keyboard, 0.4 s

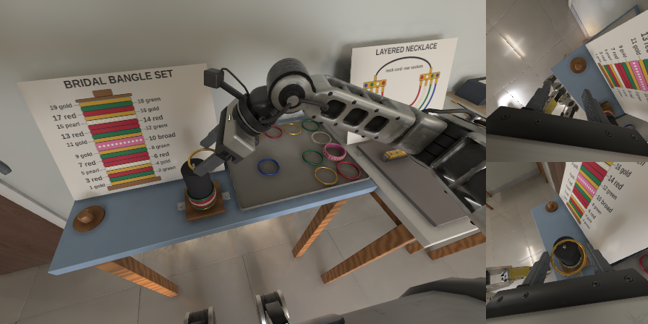R -80 275 263, -71 71 1, 1 0 100, 67. L -410 225 162, 0 100 0, 56 0 83, 60. Base. Head -11 48. Camera 452, 0 75 67, 100 0 0

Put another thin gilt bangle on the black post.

R> a21 r1 s5 q1 x5
